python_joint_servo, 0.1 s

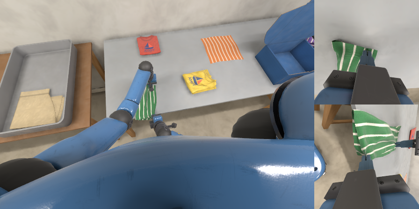R joints -54 -27 117 -35 -60 -26, 342 -45 816, 69 10 -72, 72 -4 69, 2. L joints -29 31 62 2 -86 21, 569 -65 820, 9 -9 -99, -15 -99 8, 2. Torso joints 692. Base. Camera 88 -12 1594, 39 -8 -92, -20 -98 0
right.servo_j([-0.939, -0.478, 2.037, -0.609, -1.047, -0.462])
right.gripper.move(0.002)
left.servo_j([-0.505, 0.540, 1.078, 0.039, -1.497, 0.362])
left.gripper.move(0.002)
torso.move(0.692)
base.move(0.000, 0.000, 0.000)

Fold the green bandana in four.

right.servo_j([-0.943, -0.480, 2.039, -0.610, -1.049, -0.459])
right.gripper.move(0.004)
left.servo_j([-0.528, 0.570, 1.028, 0.001, -1.511, 0.383])
left.gripper.move(0.004)
